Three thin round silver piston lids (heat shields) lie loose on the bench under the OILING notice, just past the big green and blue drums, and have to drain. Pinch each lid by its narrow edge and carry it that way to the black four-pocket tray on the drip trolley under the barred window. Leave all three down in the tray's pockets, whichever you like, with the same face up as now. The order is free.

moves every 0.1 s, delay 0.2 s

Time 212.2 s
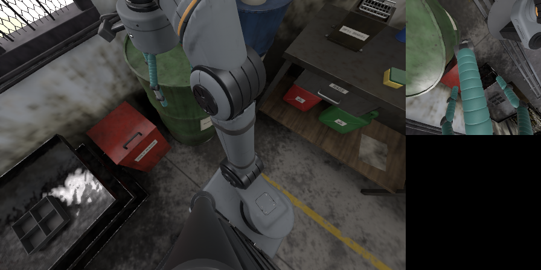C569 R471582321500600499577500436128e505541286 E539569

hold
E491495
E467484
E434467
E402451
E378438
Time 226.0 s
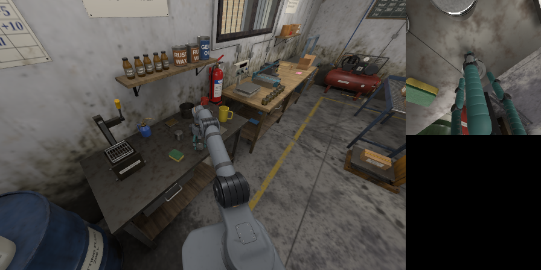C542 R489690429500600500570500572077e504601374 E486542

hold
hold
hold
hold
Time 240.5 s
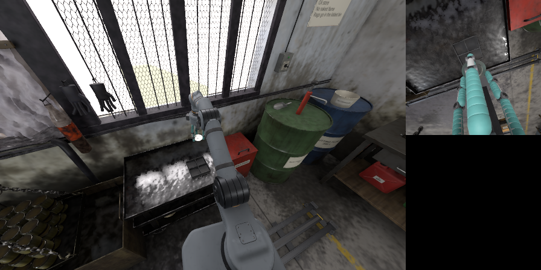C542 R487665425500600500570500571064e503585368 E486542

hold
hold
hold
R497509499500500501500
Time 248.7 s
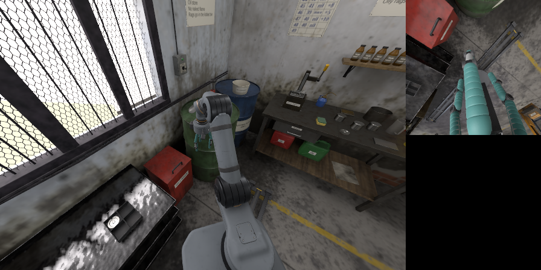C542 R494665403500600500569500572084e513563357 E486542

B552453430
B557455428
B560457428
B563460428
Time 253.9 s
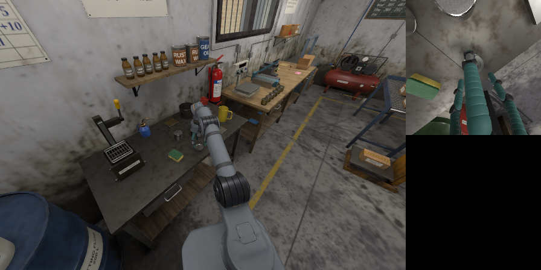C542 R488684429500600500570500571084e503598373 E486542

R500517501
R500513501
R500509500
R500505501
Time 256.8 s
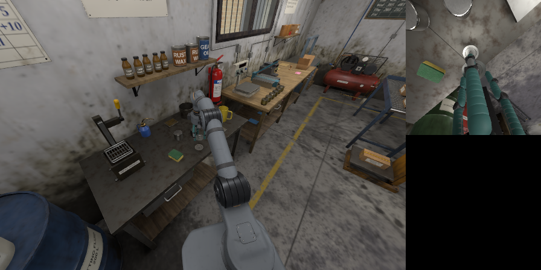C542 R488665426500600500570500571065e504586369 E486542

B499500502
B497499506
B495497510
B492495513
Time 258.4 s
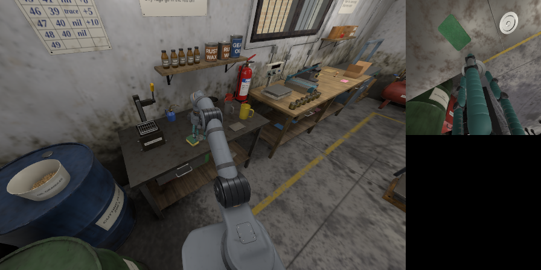C542 R489665425500600500570500571065e506585371 E486542

R500499500 B451488556
B447489559
B443492561
B439494562
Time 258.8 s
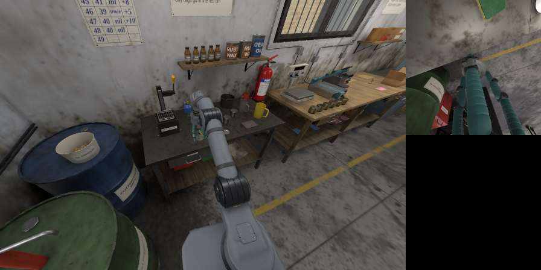C542 R489665425500600500570500571065e506585372 E486542

B436496564
B434500566
B432503567
B430507568
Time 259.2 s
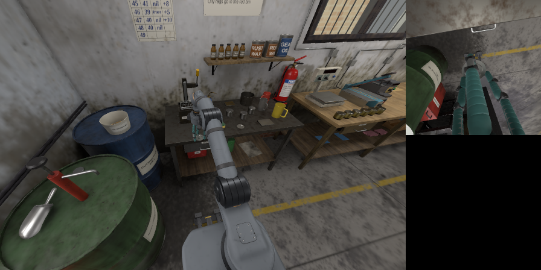C542 R488665425500600500570500571065e507585373 E486542

B429511569
B428514570
B428519570
B428523571
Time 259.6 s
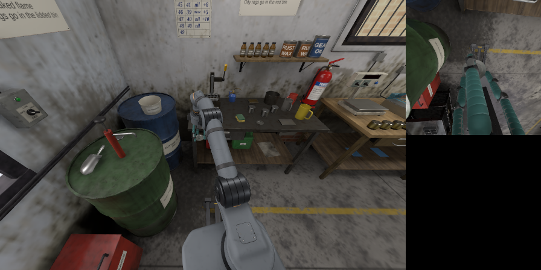C542 R489665425500600500570500571065e505585368 E486542

B430526570
B432530570
B435534569
B438536569
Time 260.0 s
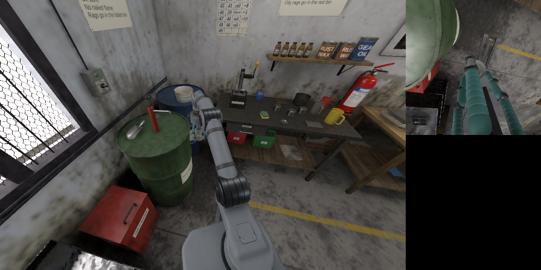C542 R488665426500600500570500571065e508585373 E486542

B441538568
B445541567
B450541565
B453541564
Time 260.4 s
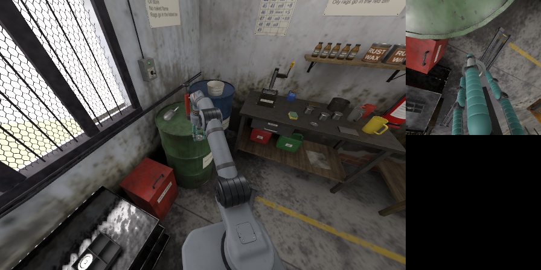C542 R488665426500600500570500571065e509585373 E486542

B458542562
B463542560
B466541558
B470540556
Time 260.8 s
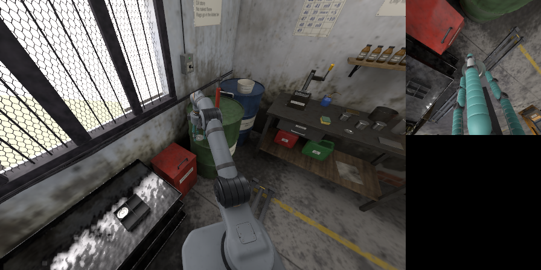C542 R488665426500600500570500571065e504585369 E486542

B474538553
B477536550
B481534548
B484531545
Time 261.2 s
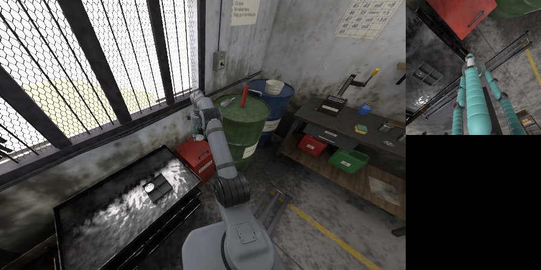C542 R489665426500600500570499571065e508585371 E486542

B486528541
B489526538
B491523535
B492520532
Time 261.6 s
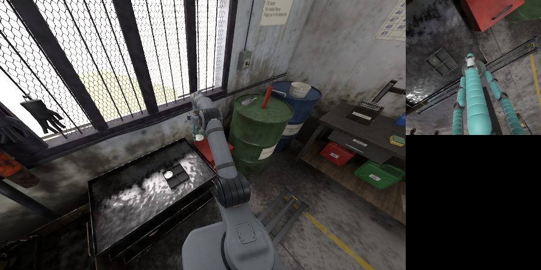C542 R489665426500600500570499571065e507585370 E486542

B494518528
B496515524
B497513520
B497510516
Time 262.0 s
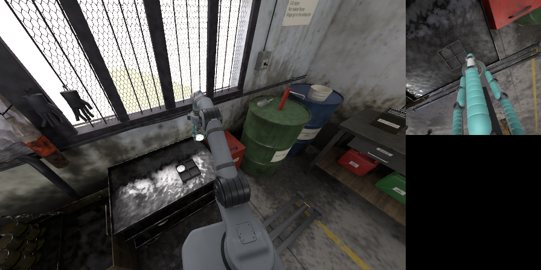C542 R489665426500600501570499571065e506585369 E486542

B497508512
B499505509
B500503505
hold
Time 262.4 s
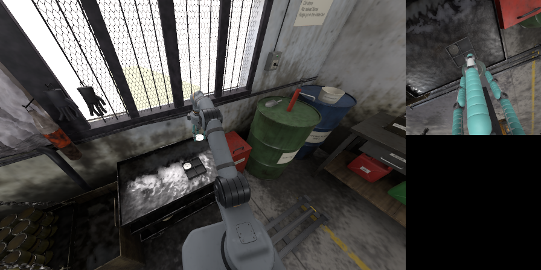C542 R488665426500600501570499571065e505585369 E486542

hold
hold
hold
hold
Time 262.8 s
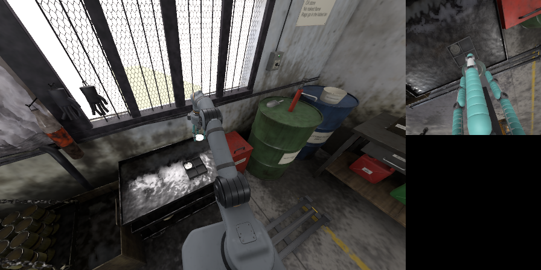C542 R488665426500600500570500571065e504585369 E486542

R497509495500500501500
R493519489501500502500
R489529483502501504500
R486536478502502506500
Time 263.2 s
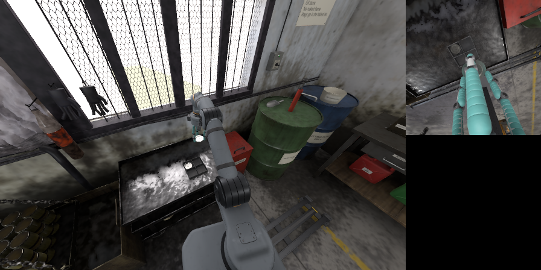C542 R488668424499600500570500571065e504584368 E486542

R485541476502502507500
R485544476502501508500
R485545477502501509500
R486546478502502510500
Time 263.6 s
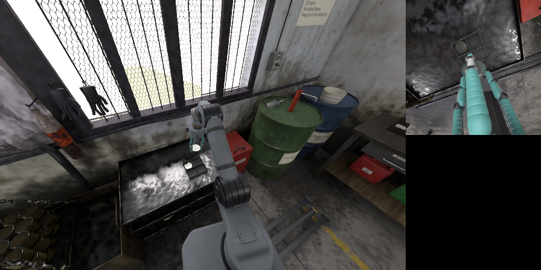C542 R482682416492600503572504570065e504578365 E486542

R488547481502502509500
R491547485503502508500
R493549488502501507500e509534510
R495548491502501506500
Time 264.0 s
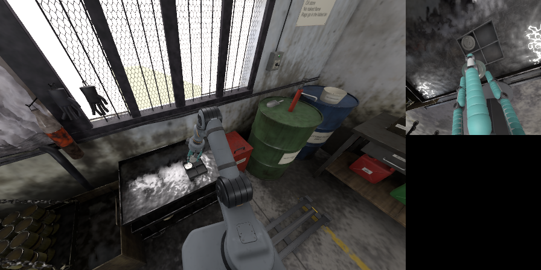C542 R475705405478597507573512568065e504583367 E486542

R497541495
R498532498
R497521499
R498511500
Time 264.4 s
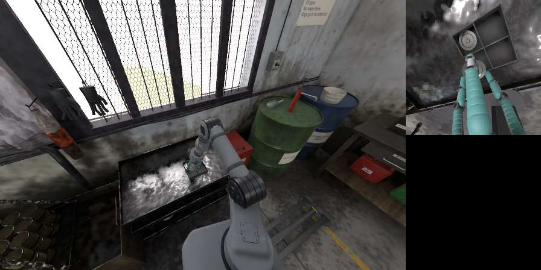C542 R474722402472596510573515567065e506599370 E486542

hold
R500500500500500501500
hold
hold
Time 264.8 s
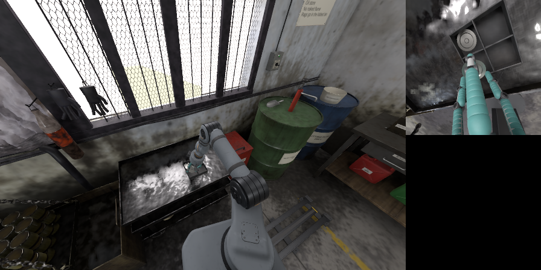C542 R474728402471595510573515567065e506605371 E486542

R500509501
R500518501
R500520501
R501516501
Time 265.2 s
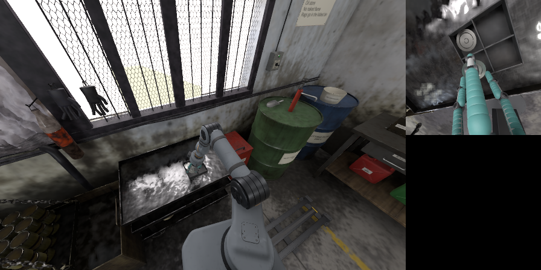C542 R474731402471595509573516567065e507606371 E486542

R500511500
R500508500
hold
hold
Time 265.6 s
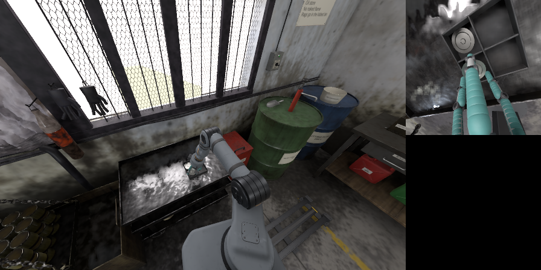C542 R474737402471595510573516567065e507613371 E486542

hold
hold
R500501500500499500510
R500501500500499500504
R500498500
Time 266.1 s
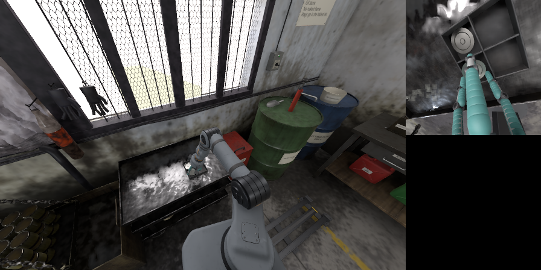C542 R474738402471595510573515567065e507614371 E486542

R499491500
R500482500
R501469499
R502458499500500499500
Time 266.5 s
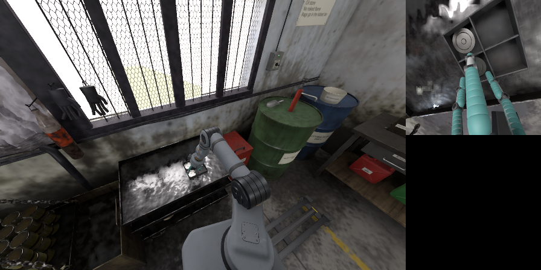C542 R474736402471595510572515567069e507613371 E486542

R504452500499499497500
R507449500498499495515
R511449499497499493500
R516449498497498491500
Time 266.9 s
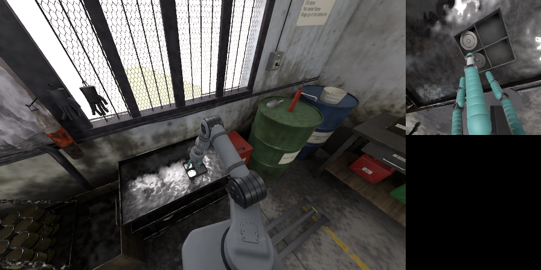C542 R475717402473596509572514568069e507596370 E486542

R521450499497498490500
R524451500497498490500
R526452501497498490500
R525452501497498490500
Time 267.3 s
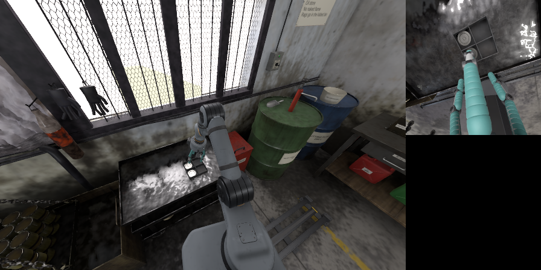C542 R482694402484599506571508570084e505577364 E486542

R524453501497499491500
R522456501497499493500
R517466501498499495500
R512477501
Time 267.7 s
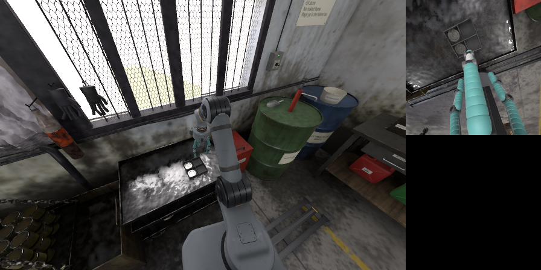C542 R492673402496600502570501571084e508566356 E486542

R506489501499500498500
hold
hold
hold
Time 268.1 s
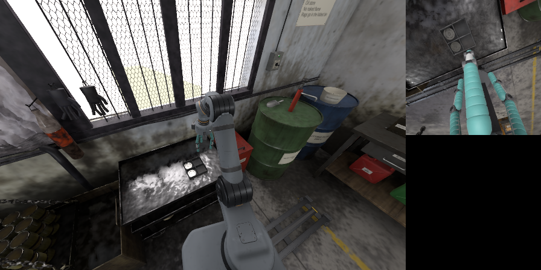C542 R496665403500600501570500572084e511562352 E486542

hold
B500499498
B501497495
B502494491
B502491487
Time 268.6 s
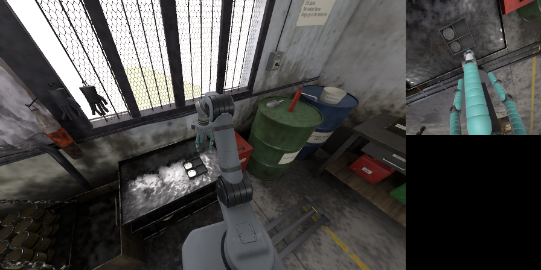C542 R496665403500600500570500572084e511562353 E486542

B502489483
B503487479
B504484475
B505481472
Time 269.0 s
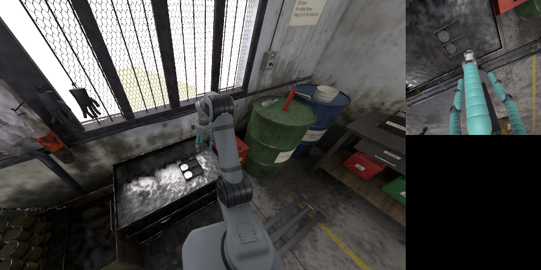C542 R496665403500600500570500572084e510562353 E486542

B507479468
B508476465
B509473462
B512470459
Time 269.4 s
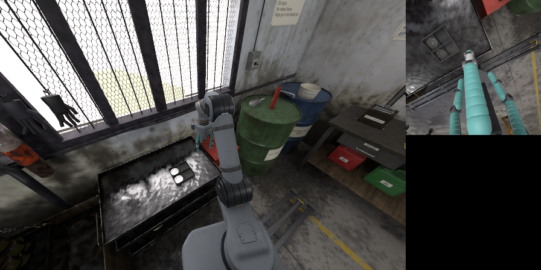C542 R496665403500600500570500572084e510562353 E486542

B514467455
B516464453
B520462450
B523460447
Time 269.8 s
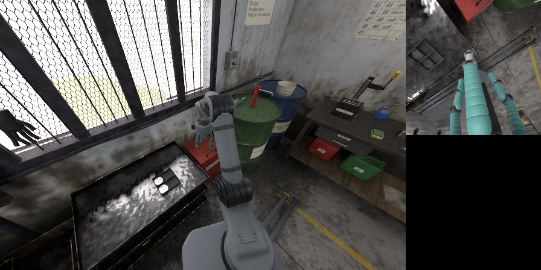C542 R496665403500600500570500572084e514562354 E486542

B525457445
B529456443
B534455441
B537453438
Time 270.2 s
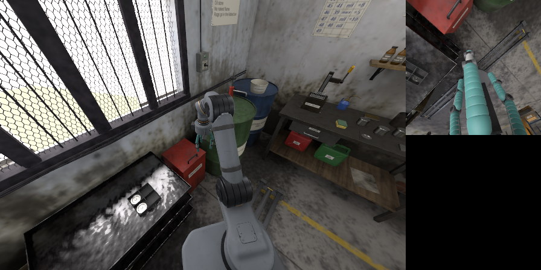C542 R497665403500600500570500572084e511562353 E486542

B541452437
B546453436
B550454434
B553454433
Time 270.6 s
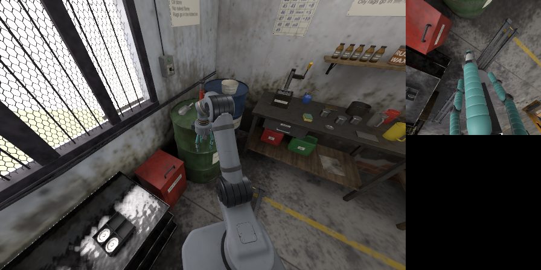C542 R496665403500600500570500572084e510562353 E486542

B557456432
B561459431
B563461431
B566465431
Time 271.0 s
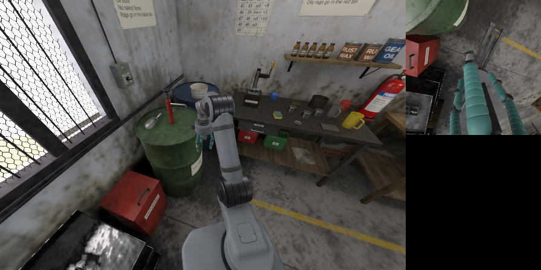C542 R496665403500600500570500572084e510562353 E486542

B568469431
B568471431
B569475431
B570481432
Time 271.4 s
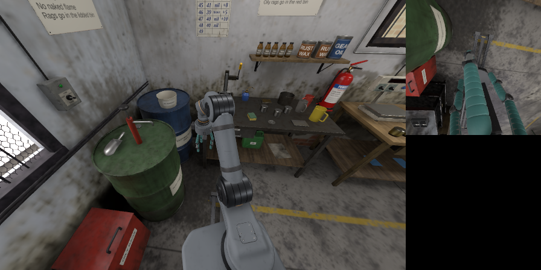C542 R496665403500600500570500572084e511562352 E486542

B569485433
B568487434
B566491435
B564496436
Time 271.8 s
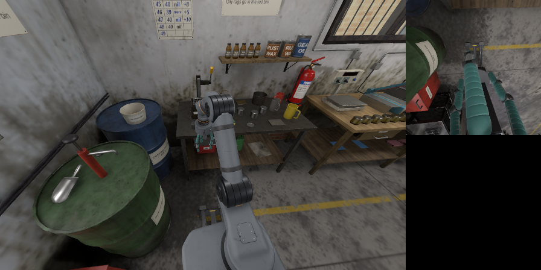C542 R496665403500600500570500572084e511562353 E486542

B561499438
B558501440
B555504442
B551506444
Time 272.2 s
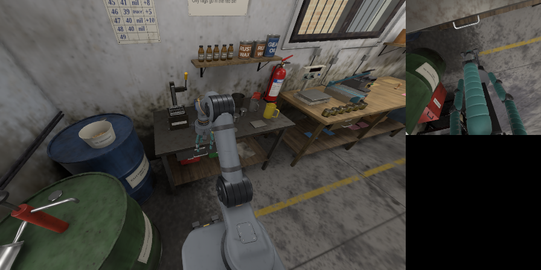C542 R496665403500600500570500572084e511562353 E486542

B547507446
R500499499 B543509449
B539510452
B535510455
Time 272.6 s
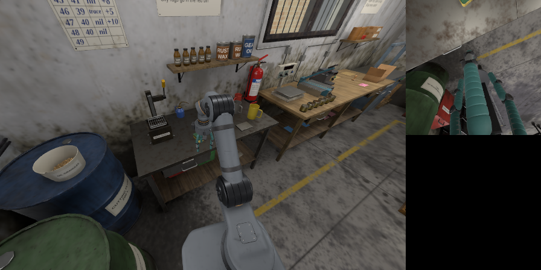C542 R496665403500600500570500572084e512562355 E486542

B531511458
B528511461
B525510464
B522509467
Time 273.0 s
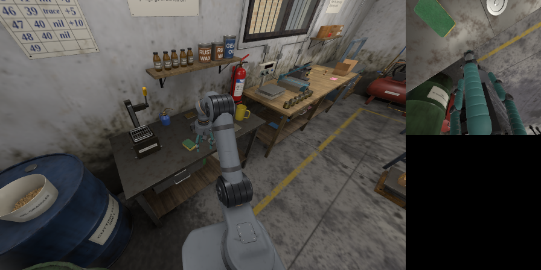C542 R496665402500600500570500572084e511562354 E486542

B519509470
B515508475
B513507478
B510506482
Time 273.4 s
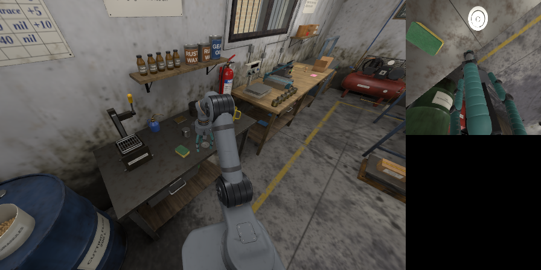C542 R496665402500600500570500572084e510562352 E486542

B505503485
B501500489
B499499493
hold
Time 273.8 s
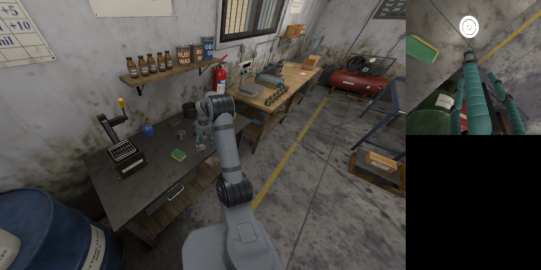C542 R496665402500600500570500572084e511562352 E486542

hold
hold
hold
hold
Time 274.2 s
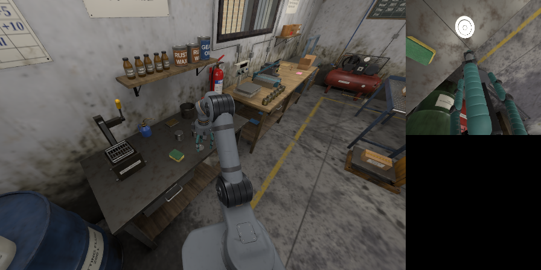C542 R496665403500600500570500572084e511562353 E486542

R498504509
R494510520
R491516533
R490521540
